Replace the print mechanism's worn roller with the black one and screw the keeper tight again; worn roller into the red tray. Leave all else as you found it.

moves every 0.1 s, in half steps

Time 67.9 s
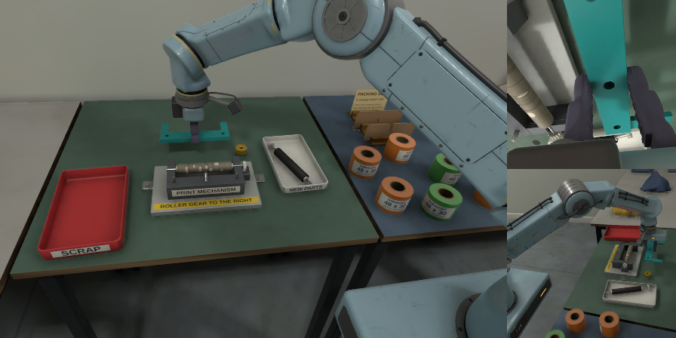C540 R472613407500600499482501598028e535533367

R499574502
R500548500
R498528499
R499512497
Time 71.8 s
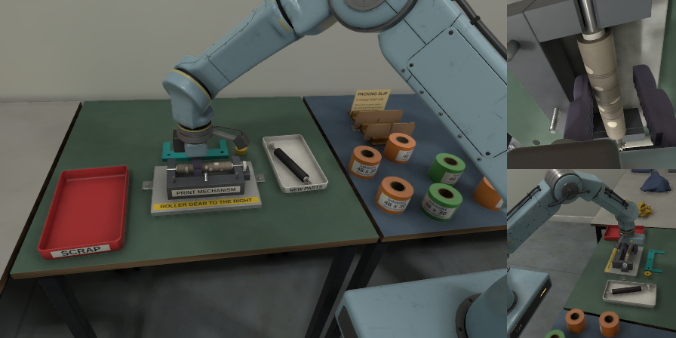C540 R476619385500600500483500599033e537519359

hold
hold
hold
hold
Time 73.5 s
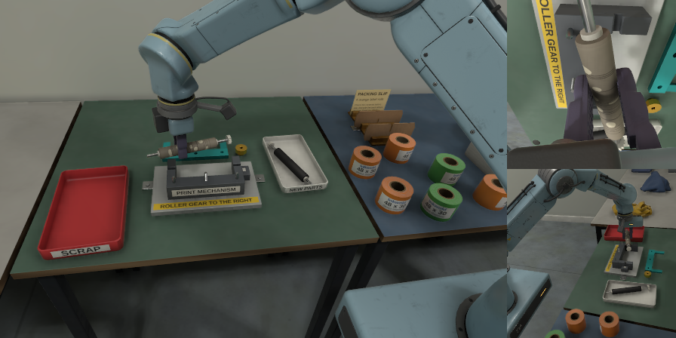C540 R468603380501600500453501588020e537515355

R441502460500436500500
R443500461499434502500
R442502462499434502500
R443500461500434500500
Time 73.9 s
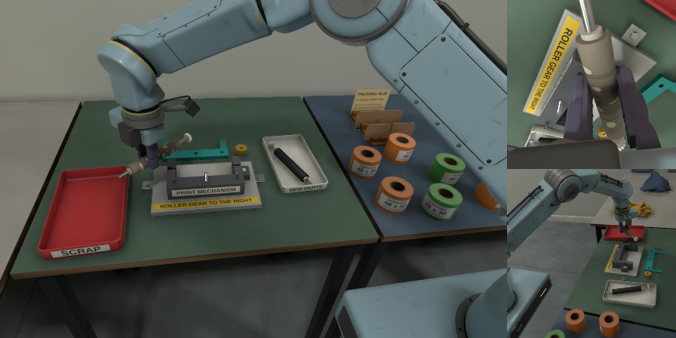C540 R456604371500600500417500556020e529522353

R441500460500436500500
R441500460500434500500
R442502462500436500500
R445510461499436502500
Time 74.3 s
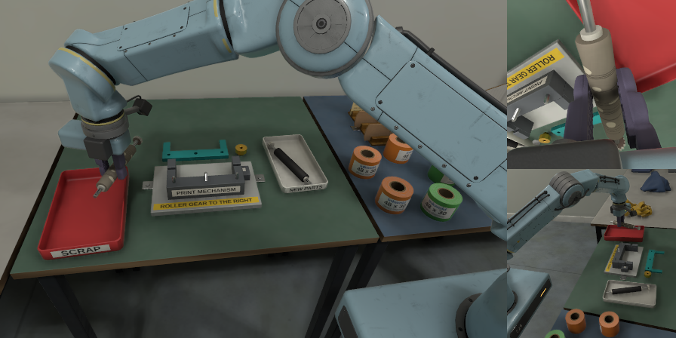C540 R443604363501600500401501510020e520531348

R448528463497440501500
R464560476500460500500
R481588488500480500500
R494586498500492500500
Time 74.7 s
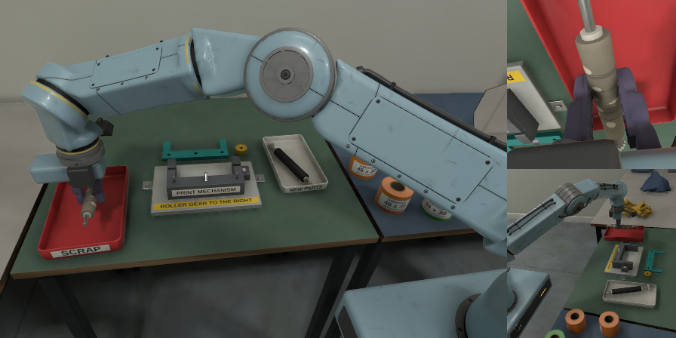C540 R435616357501600500402501479020e513544344

R500570500
R500544500
R500524500
R500508500
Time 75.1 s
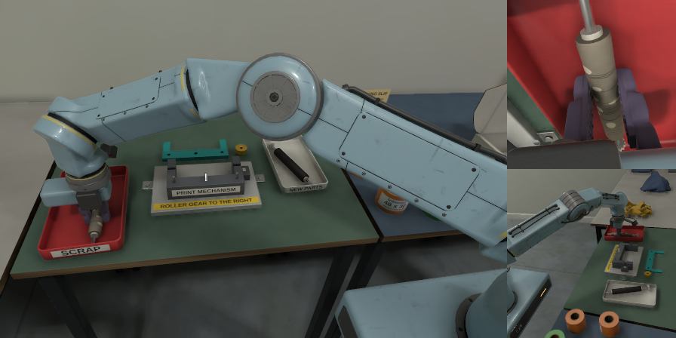C540 R435626357501600500403500478020e512550345

hold
hold
R504504500500500500510
R506502501
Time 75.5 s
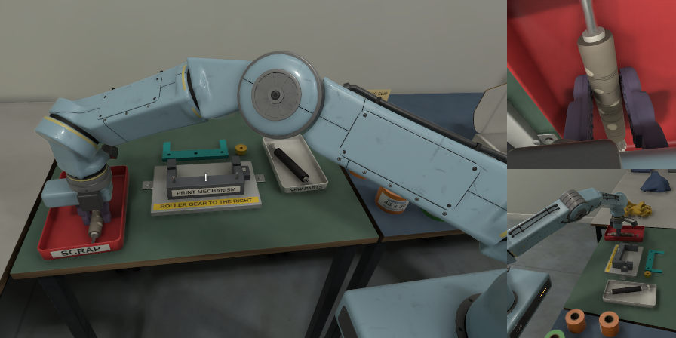C540 R436627357500600499403500478028e512550345

hold
hold
hold
hold
hold
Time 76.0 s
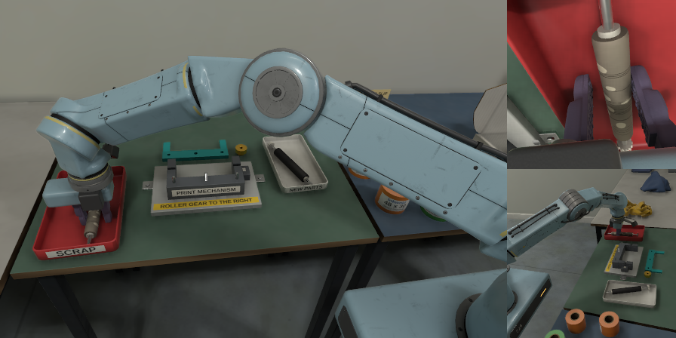C540 R436626357500600500403500478030e512549346

R500474500
R502446501502502501500
R507418503502506501500
R516408509500516500514
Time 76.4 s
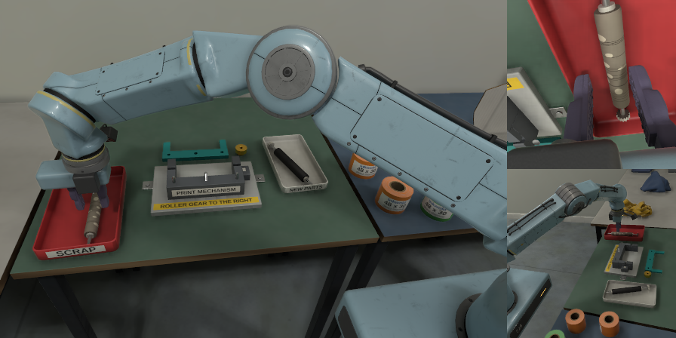C540 R437614357500600500402500481030e514542345

R534426521500534500500
R553456529500548500500
R563482536500558500500e549444534
R565494536500562500500
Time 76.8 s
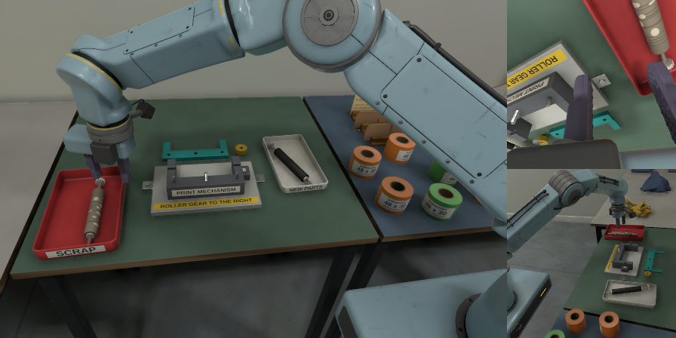C540 R447605363500600501401500512044e523528349

R565500536500562500500
R568500535501562498500
R567498537501562498500
R567500537500562500500
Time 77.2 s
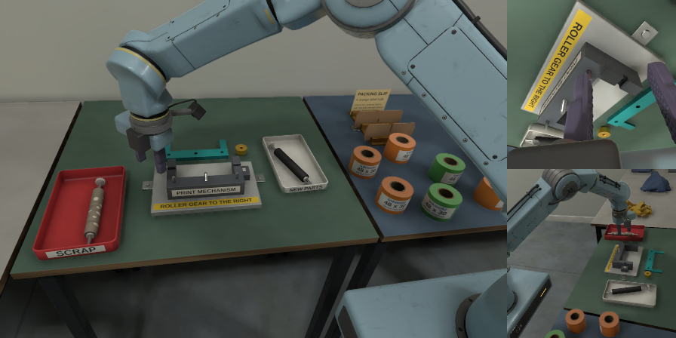C540 R461605371500600501417500556044e533519354

R567500537500562500500
R567500537500562500500
R565500536500562500500
R565500536500562500500
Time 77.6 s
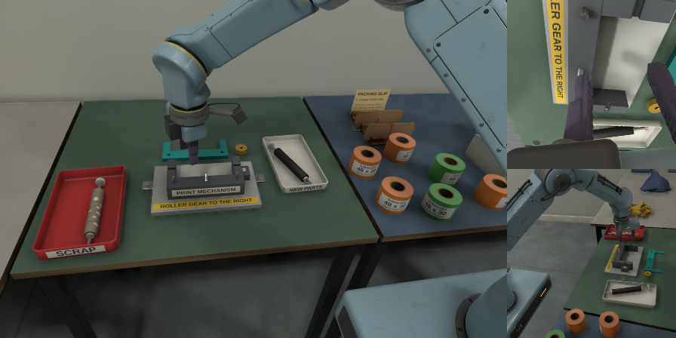C540 R477605380500600500457500590044e541511355

R565498536500562500500
R565498536500562500500
R565500536500562500500
R567500537500562500500
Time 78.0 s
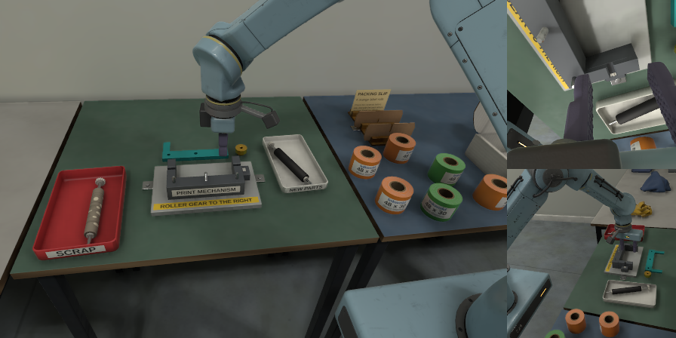C540 R491605388500600500502500600044e548506356

R565500536501562498500
R565500536501562498500
R567500537500562500500
R567498537500560500500
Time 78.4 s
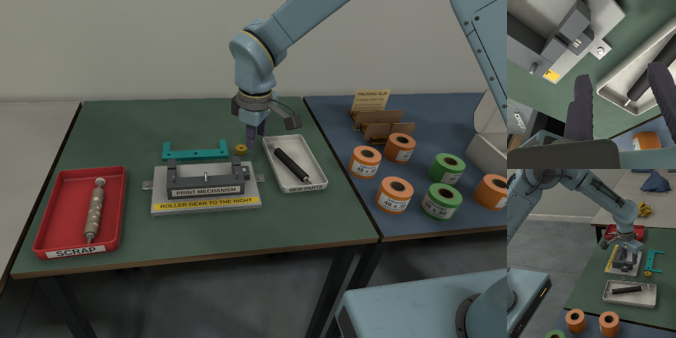C540 R506605396500600500547500588044e554502356

R565500536500562500500
R563504536500560500500
R562518533500556500500
R553534529500548500500
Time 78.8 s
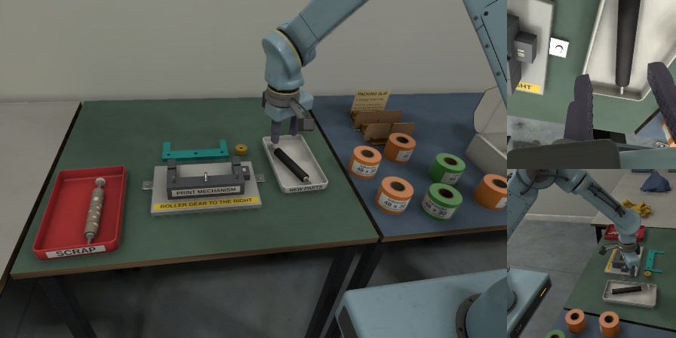C540 R519608403500600500580500560044e558500357

R532548518501530498500
R512548507501512498500
R502530501
hold
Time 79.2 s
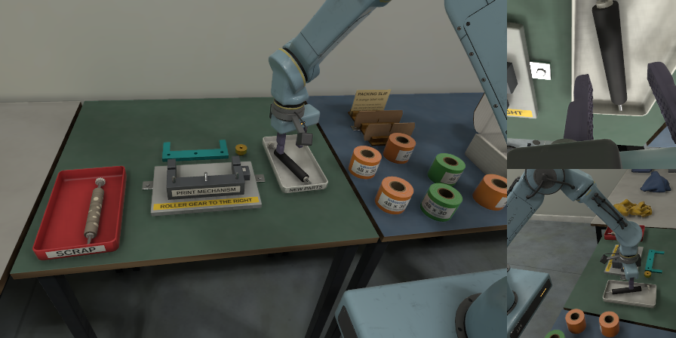C540 R522615405500600500585500552044e557504361

R500500500
hold
hold
hold
R502514501
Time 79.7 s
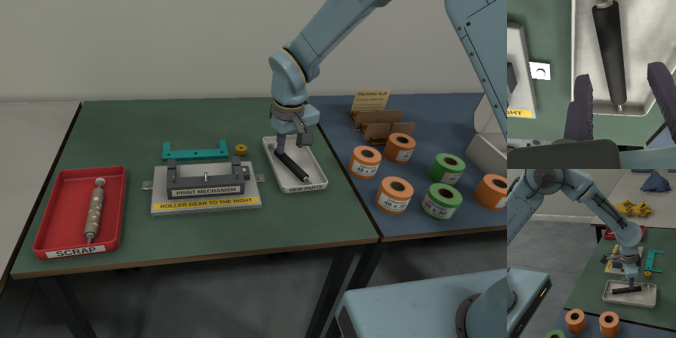C540 R522616405500600500585499552044e557504361

R505530504
R507538505
R505536504499498502500
R504532502
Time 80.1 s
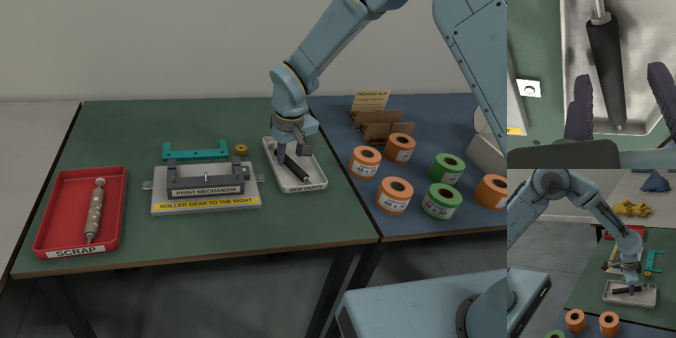C540 R523622406500600500585500553044e556508365

R504526502500500500500
R504514502
R504506502
R503500503
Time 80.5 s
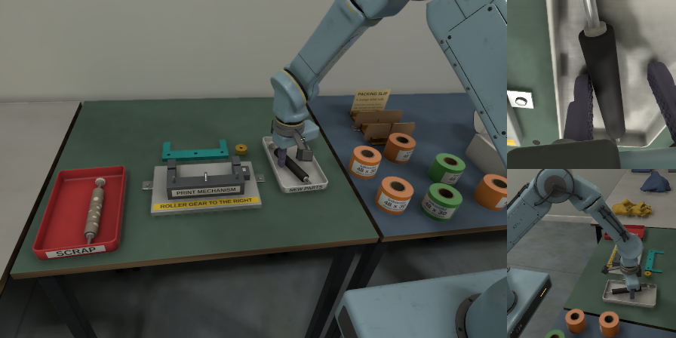C540 R524626406500600500585500553044e555511366

hold
hold
R500500500500500500469
hold
hold
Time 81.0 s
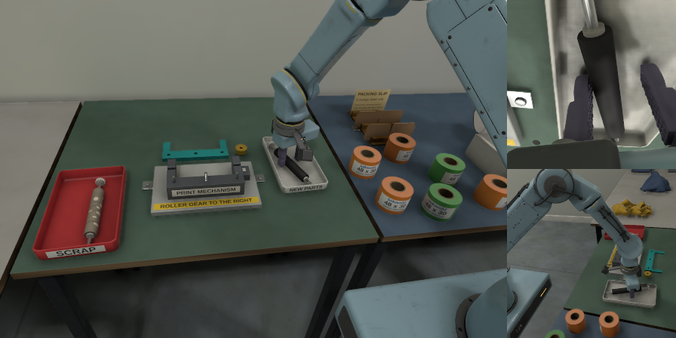C540 R524626406500600500585500553033e555511367

hold
hold
hold
hold
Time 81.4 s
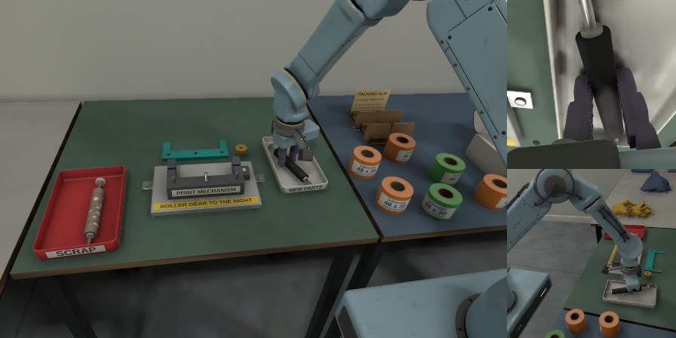C540 R524626406500600500585500553020e555511367

R500500500500500500490
hold
hold
hold
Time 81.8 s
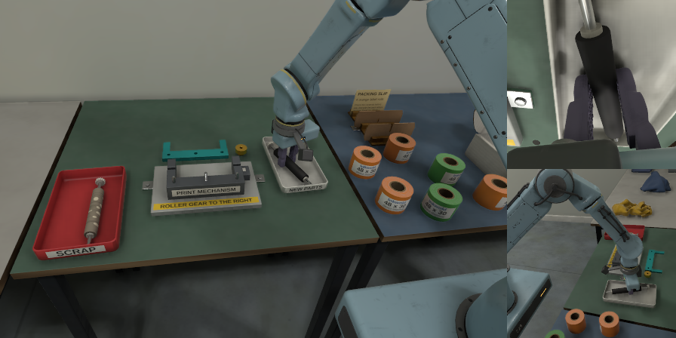C540 R524626406500600500585500553020e555511367

hold
R500474500
R498444499
R497416497500506500500
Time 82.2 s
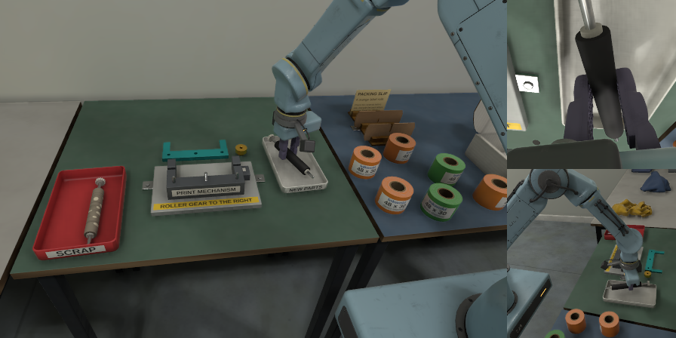C540 R524618406500600500585500552020e557507364

R489404495500514500500
R473422491502534501500
R458452486502556501500
R449480483502570501500
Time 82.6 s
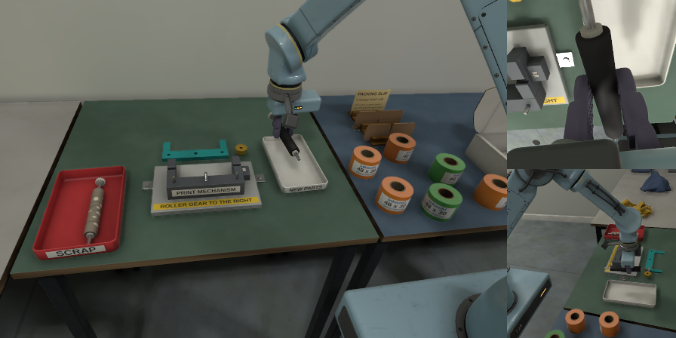C540 R517604404500600501597500524020e556500355

R447494482503574499500
R446500479504574500500
R445502481504574500500
R448500480503574499500
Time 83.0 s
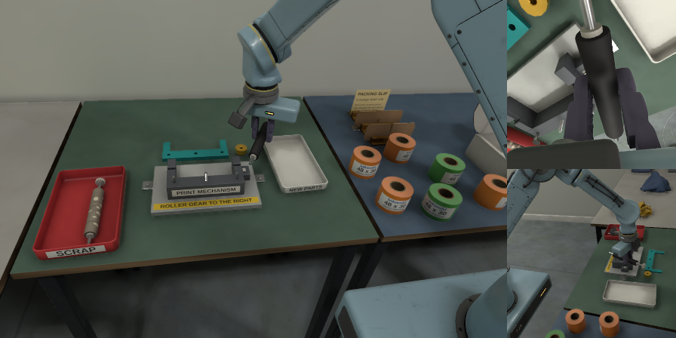C540 R506604400501600504595500468020e545502347

R447500482503574499500
R448500480503574499500
R448500480503574499500
R448500480503574497500
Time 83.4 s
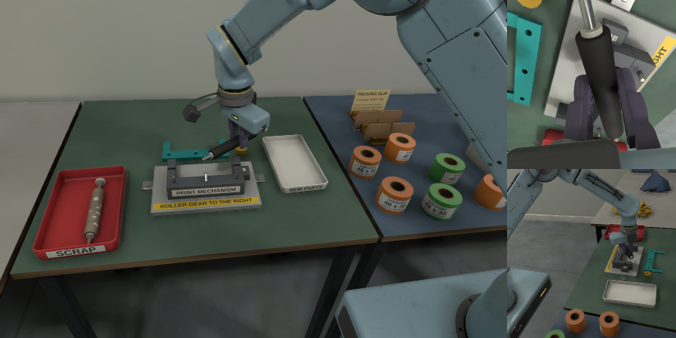C540 R494604395505600504564500423020e534507339

R448502480502574496500
R448512480501570498500
R455524483501562498500
R472540490501538498500
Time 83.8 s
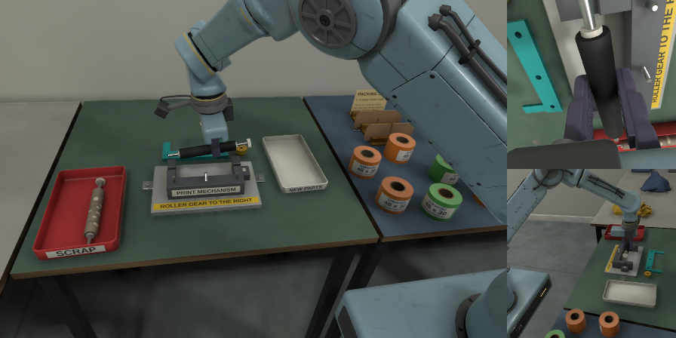C540 R484607391509600501520500402020e523516334

R491546496502514501500
R500530500
R501510498500500500500
hold
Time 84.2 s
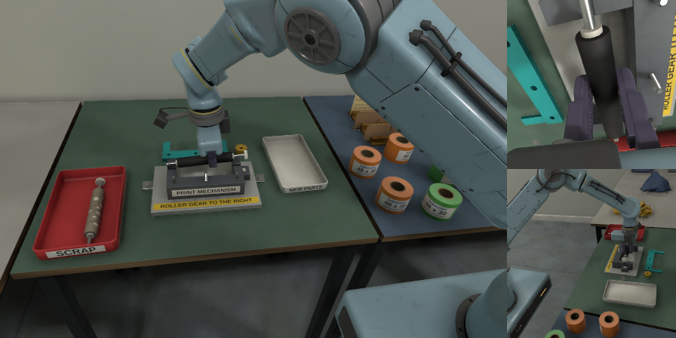C540 R484613391508600502517500402020e521519334

hold
R501512503
R500522504
R497520503
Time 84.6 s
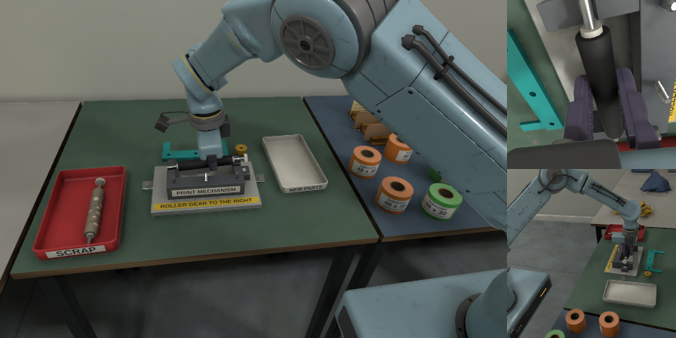C540 R484616392509600502517500402020e520521335

R492508499
R492506499498500504500
R496508498499500508500
R498508499498500510500
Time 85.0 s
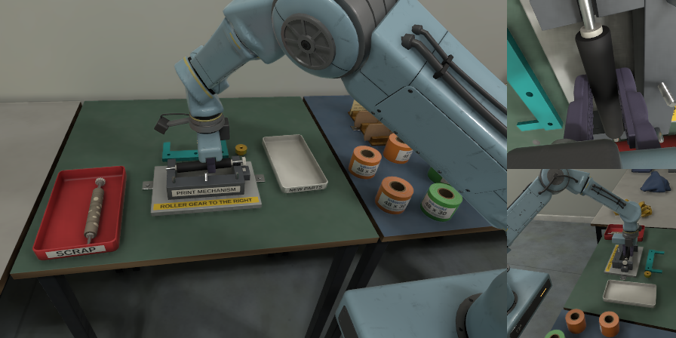C540 R483617392505600501517500402020e520521336

R500510500499502508500
R500510500499500506500
R502510501500500504500
hold
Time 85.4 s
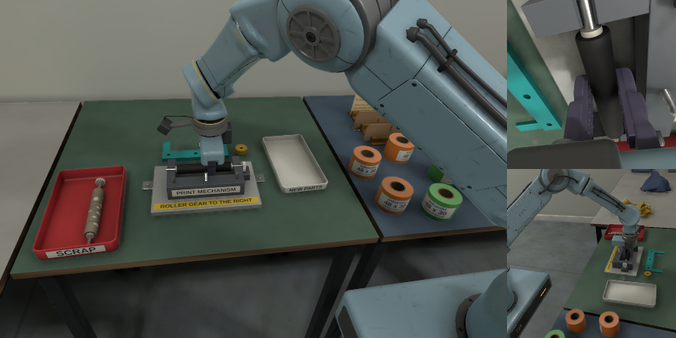C540 R483619391500600500517500401020e522520337

hold
R502502501500500500500
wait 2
R501502503500500500510
R500500504500500500508
hold
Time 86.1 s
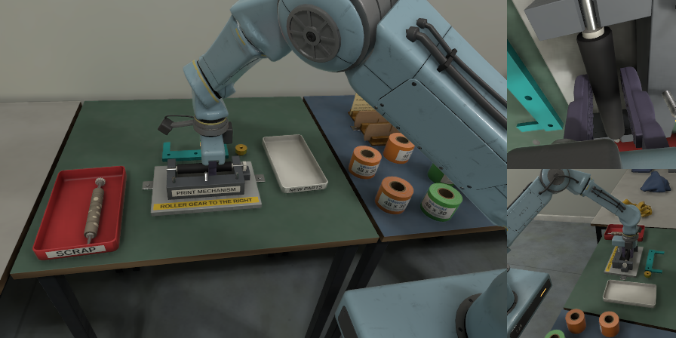C540 R483619392500600500517500401028e522521338

R499500502
R499500502
hold
hold
hold
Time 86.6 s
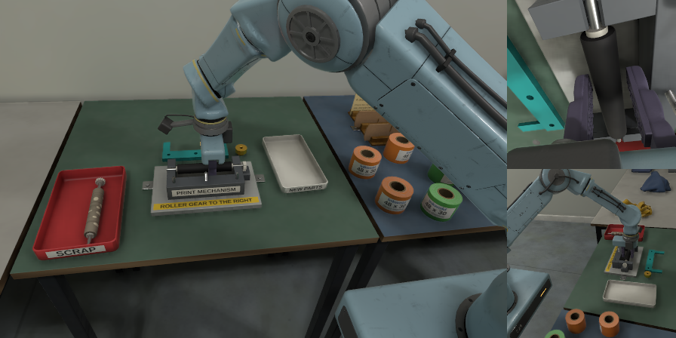C540 R483619392500600500517500401028e522521338

R500472500
R500446500500494500513
R496444505500470500500
R492460509498444499500
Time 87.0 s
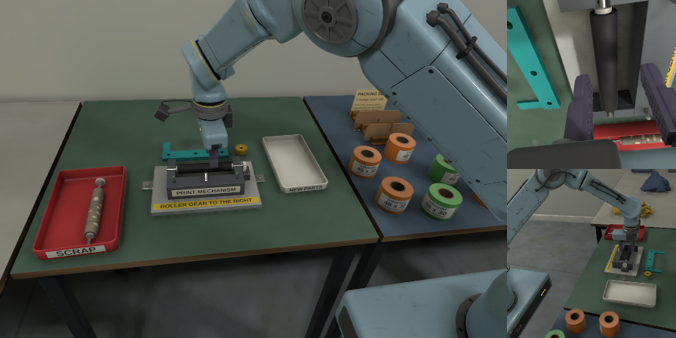C540 R482610393500600500532500405041e525516337

R491480511498426499500
R490490513500416500500
R490500513500412500500
R489502515500412500500
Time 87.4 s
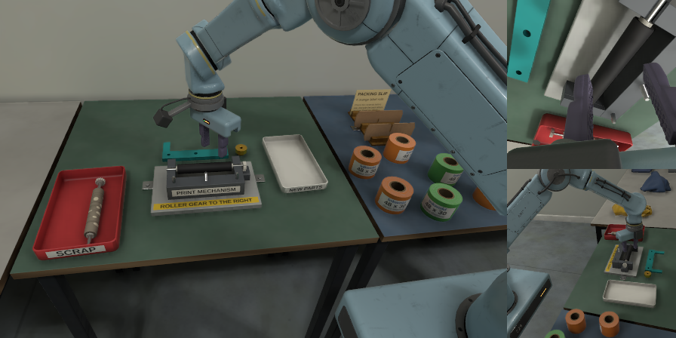C540 R480608396500600500582500442041e528516344

R489500515500412500500
R490500513500412500500
R490500513500412500500
R490502513500414500500
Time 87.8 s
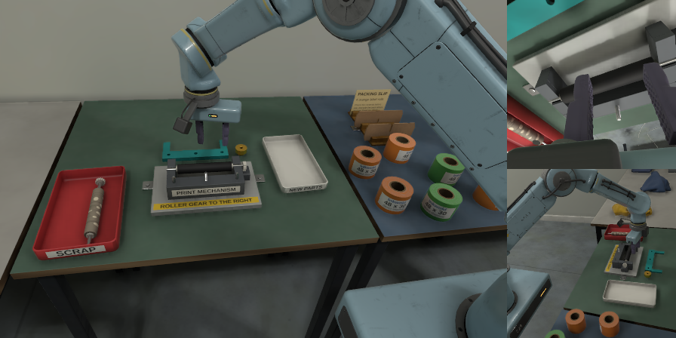C540 R478608399500600500600500504041e531518350

R490502513499414502500
R490500513499412502500
R490500513500412500500
R488500512500414500500
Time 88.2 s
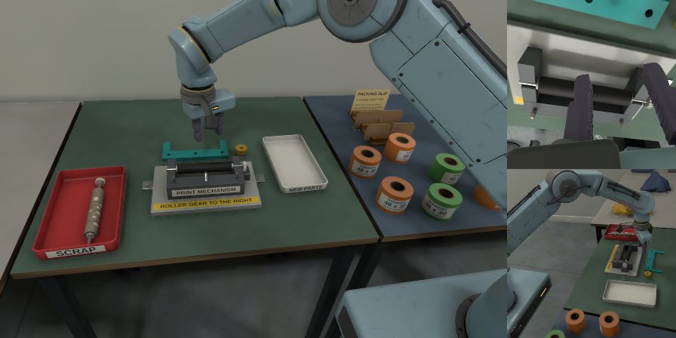C540 R476608402500600500577500564041e534520356

R487502514500414500500
R489500515500412500500
R490500513500412500500
R490504513499414502500
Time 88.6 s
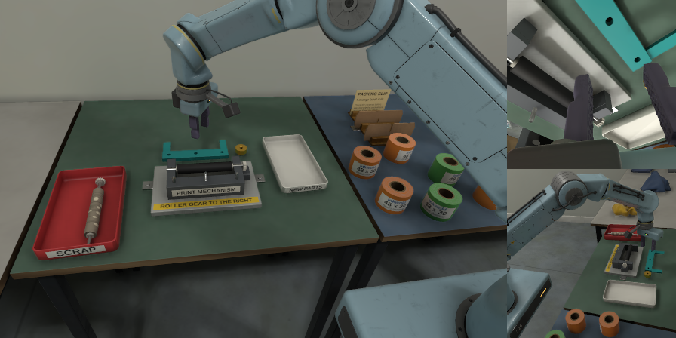C540 R473608405500600500521500598041e535525362

R491526511499424502500
R493548510500436500500
R496558505500462500500
R499552502500486500500
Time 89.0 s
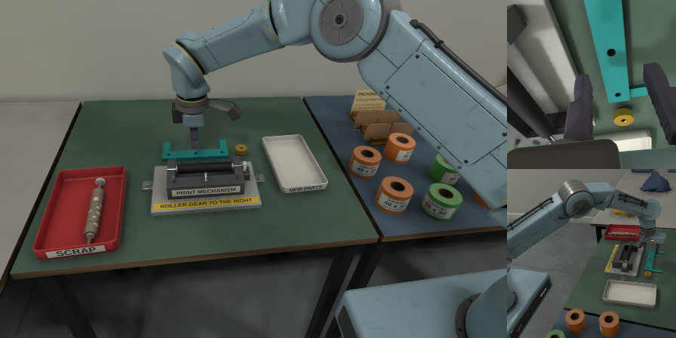C540 R472617406500600500483500599041e535532366

R500532500
hold
hold
R500500500
R500504500
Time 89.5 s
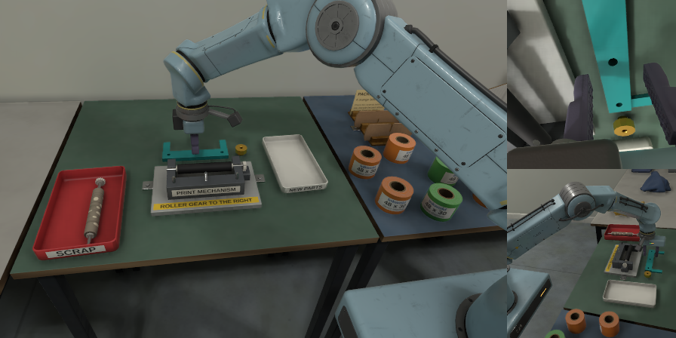C540 R472620406500600500483500599041e534534367

R499516502
R498530506
R498534506
R498528504
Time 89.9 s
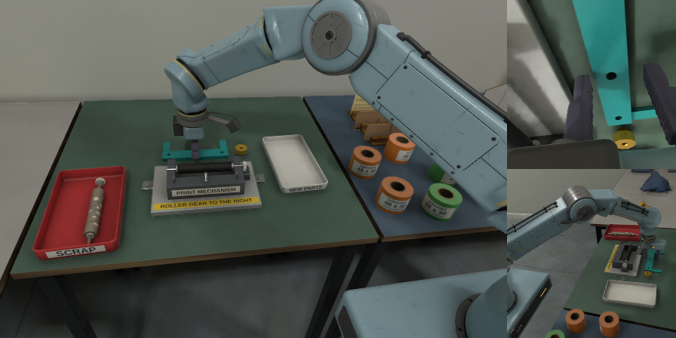C540 R472625407500600500483500599041e533537368

R499516502
R498506504
hold
hold
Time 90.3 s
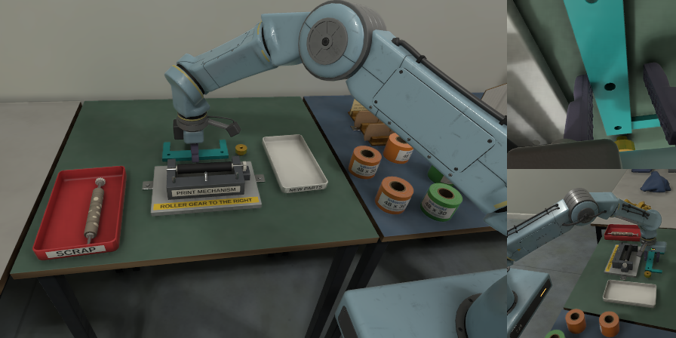C540 R472627408500600500483500599041e533539368

R500500500500500500480
hold
hold
hold
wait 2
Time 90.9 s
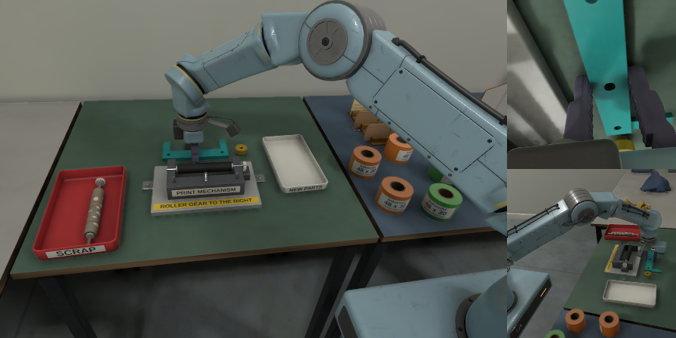C540 R472627408500600500483500599029e533539368

hold
hold
hold
R500500500500500500490
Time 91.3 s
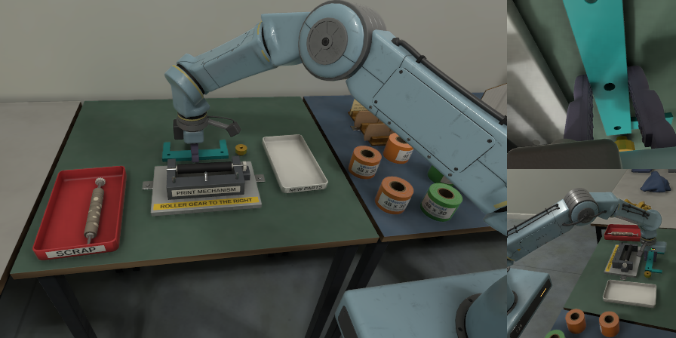C540 R472627408500600500483500599028e533539368

hold
hold
hold
hold
R500476500
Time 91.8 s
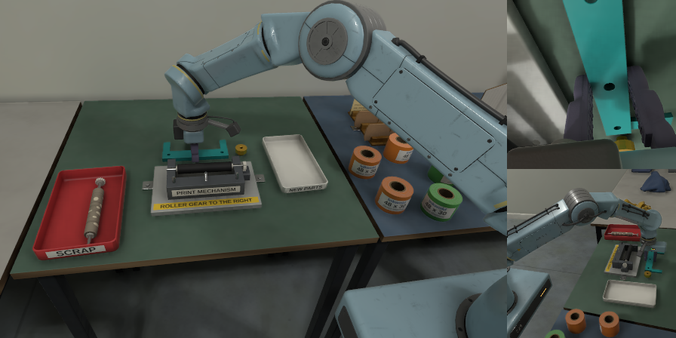C540 R472627408500600500483500599028e533539368

R500446500
R501416498
R504406491
R512420462
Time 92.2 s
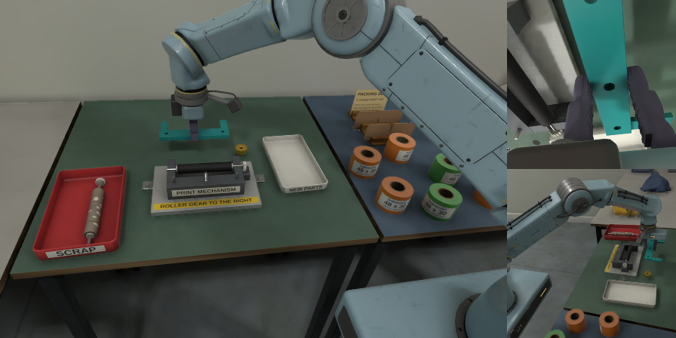C540 R472609406500600500483500599028e535530366

R522448429
R528476408
R531492400
R530500398
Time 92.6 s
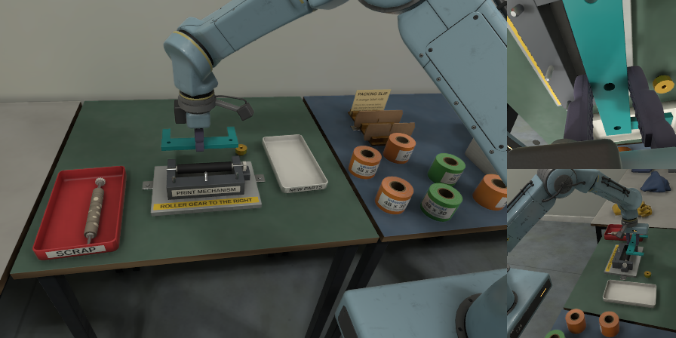C540 R478605386500600500483500599028e541513357

R528504403
R520516432
R511528463
R504524486
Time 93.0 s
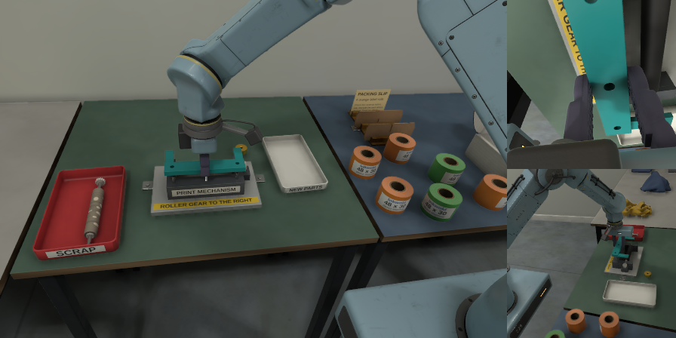C540 R482608374500600500483500599028e542507351

hold
hold
hold
R502502501
R501506503
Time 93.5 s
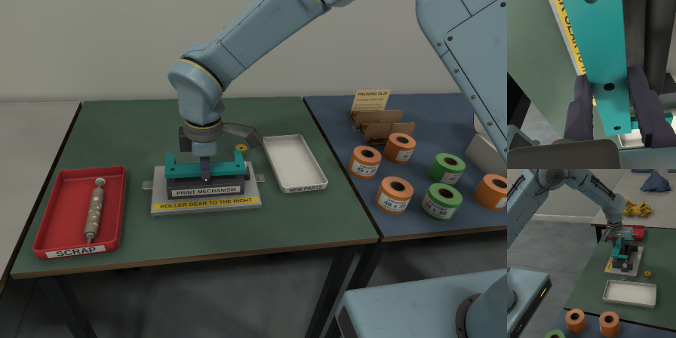C540 R482609373500600500483500599028e542507351

R499510502
R499510502
R500510500
R500510500
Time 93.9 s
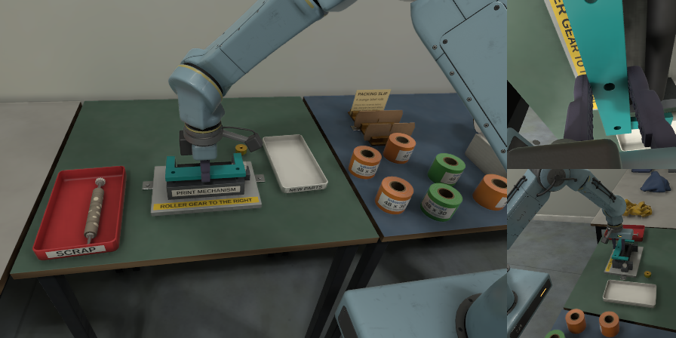C540 R482612374500600500483500599028e541508351

R500512500
R500512500
R498510499
R498510499
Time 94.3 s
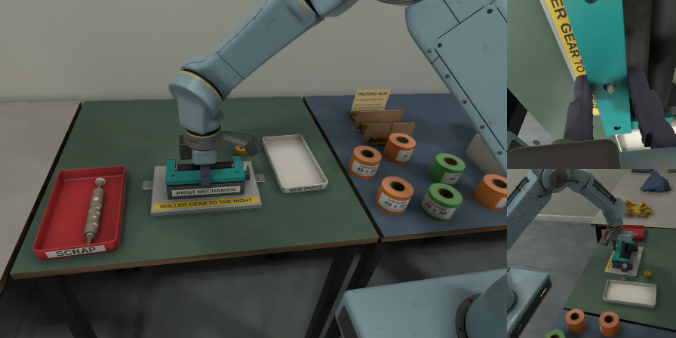C540 R482614374500600500483500599028e540510352

R498510499
R502510501
R506504502
R506502502
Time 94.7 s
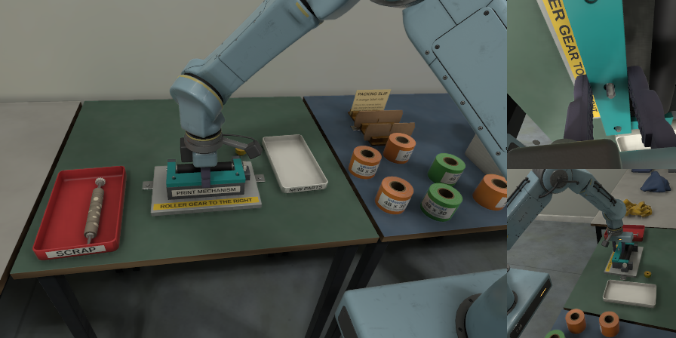C540 R482615374500600500483500599028e540510352

R500504500
hold
hold
R499502497500500500510
R500500496500500500507
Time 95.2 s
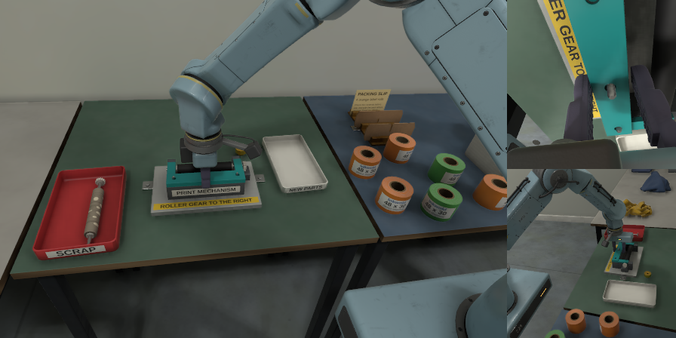C540 R482616373500600500483500599036e539510352

hold
R501498498
hold
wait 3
R500478500
